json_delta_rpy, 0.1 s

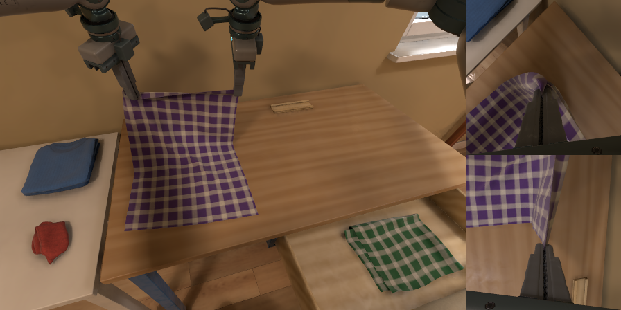R 693 -77 1064, 22 3 -97, 97 -3 22, 2. L 704 217 1064, 21 3 -98, 87 -46 18, 2. Base. Head -6 46. Camera 137 -7 1380, 69 -7 -72, -10 -100 0

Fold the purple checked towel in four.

{"right": {"position": {"x": -0.2, "y": -0.3, "z": -0.3}, "grip": 0.00}, "left": {"grip": 0.00}}
